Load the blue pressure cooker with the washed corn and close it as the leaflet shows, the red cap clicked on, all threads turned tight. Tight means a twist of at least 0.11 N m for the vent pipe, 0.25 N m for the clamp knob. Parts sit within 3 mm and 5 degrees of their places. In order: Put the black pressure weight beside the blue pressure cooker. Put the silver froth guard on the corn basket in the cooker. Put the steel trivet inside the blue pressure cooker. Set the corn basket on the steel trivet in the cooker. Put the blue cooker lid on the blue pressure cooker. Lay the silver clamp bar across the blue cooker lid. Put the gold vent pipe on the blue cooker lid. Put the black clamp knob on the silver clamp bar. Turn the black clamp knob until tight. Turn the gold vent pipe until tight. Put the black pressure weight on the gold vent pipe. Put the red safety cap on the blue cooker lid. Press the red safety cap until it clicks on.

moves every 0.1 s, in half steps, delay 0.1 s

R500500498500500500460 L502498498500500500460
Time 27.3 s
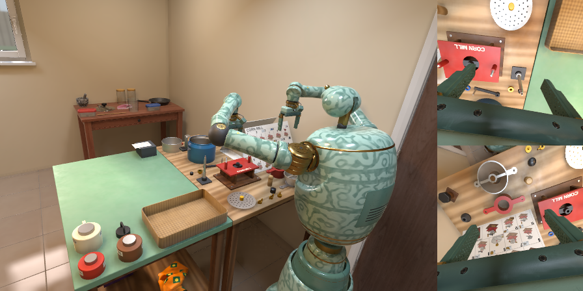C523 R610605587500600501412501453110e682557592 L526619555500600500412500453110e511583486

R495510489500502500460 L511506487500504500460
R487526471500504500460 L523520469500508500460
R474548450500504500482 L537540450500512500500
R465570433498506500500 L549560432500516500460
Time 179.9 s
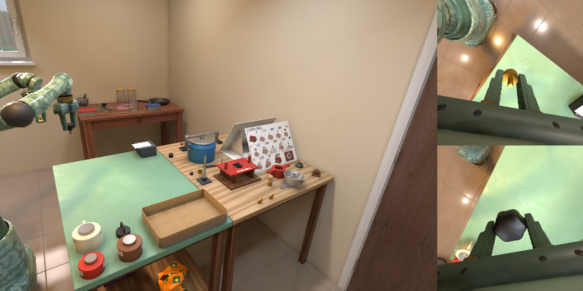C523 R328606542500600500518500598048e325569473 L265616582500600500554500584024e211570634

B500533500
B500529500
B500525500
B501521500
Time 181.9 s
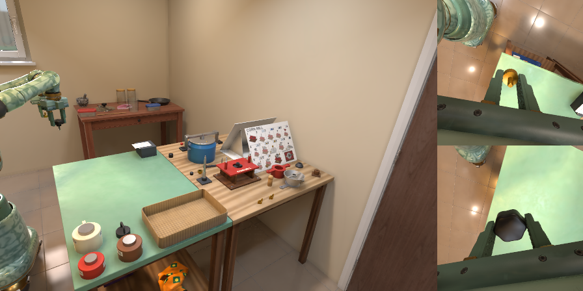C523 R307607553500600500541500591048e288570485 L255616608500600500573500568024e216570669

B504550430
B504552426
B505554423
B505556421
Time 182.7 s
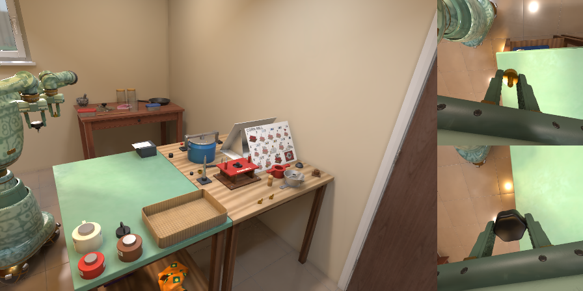C523 R289606539500600500578500563048e241570487 L268616611500600500596500528024e260570683

B505558418
B505557419
B505556421
B505554423
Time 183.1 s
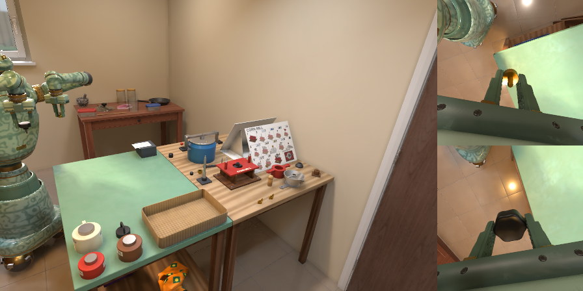C523 R277606536500600500591500541048e218570497 L275616611500600500600500503024e286570682

B504552426
B504550430
B503547434
B503543438
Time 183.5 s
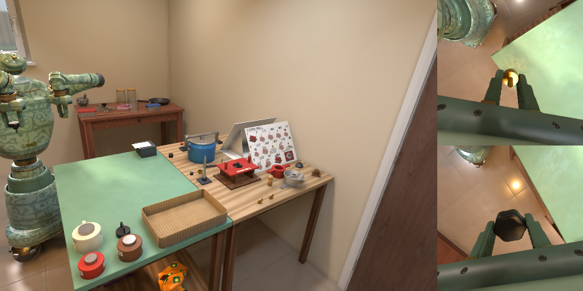C523 R267607535500600500598500522048e200570511 L280616609500600500598500482024e308570676

B503540443
B502537449
B501533454
B501528460
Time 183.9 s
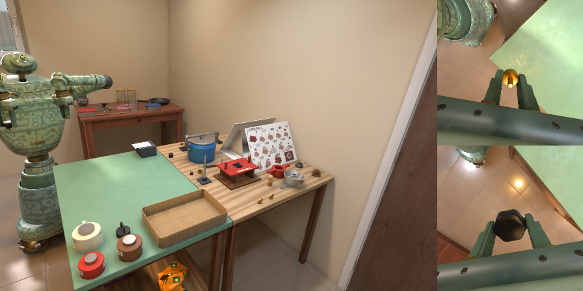C523 R258607536500600500600500502048e188570525 L285616606500600500593500463024e324570668

B501523467
B501519473
B501514480
B500509487
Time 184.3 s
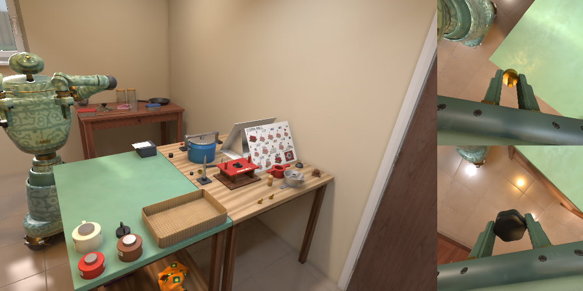C523 R252607538500600500600500491048e182570534 L287616605500600500588500453024e332570662

B500505494
B501503499
B502506502
B503512504
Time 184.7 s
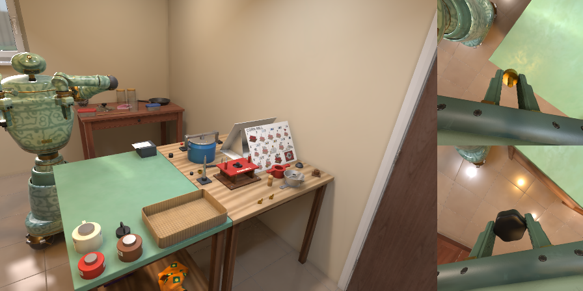C523 R252606539500600500599500489048e181569536 L288616604500600500587500451024e335570660

B505518506
B507524508
B508529509
B510534511
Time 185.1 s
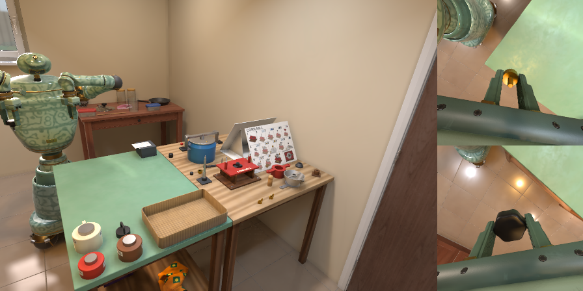C523 R261606542500600500600500491048e190570539 L296616609500600500588500453024e342570665

B511539513
B512544514
B513548516
B514552517
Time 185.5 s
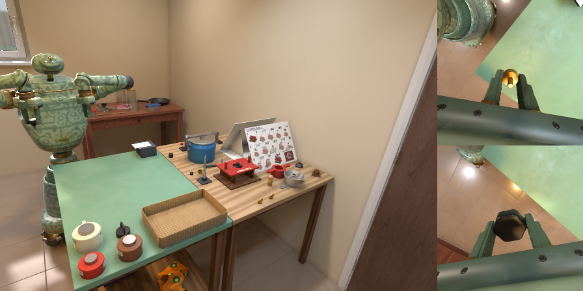C523 R281607552500600500600500494048e211570545 L314616619500600500590500456024e358570678

B515556518
B517559519
B517562520
B517564521
